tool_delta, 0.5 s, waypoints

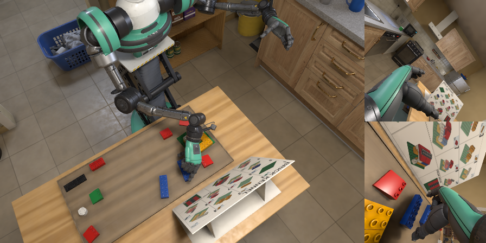R -29 1067 401, -54 82 -22, 38 0 -93, 72, tips 15 -13 123, 16 104 124, 6 44 74, -10 40 66, -22 39 60. L 373 825 881, -43 2 -90, -90 -2 43, 96, tips 15 12 123, 21 -106 124, 4 -106 125, -13 -107 122, -28 -104 102. Base. Camera 2014, -3 86 50, 100 4 0

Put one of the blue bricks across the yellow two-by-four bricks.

R517500525499502500501t500500500i500502499m500500500r500500500l500500500 L500500500 B500500500
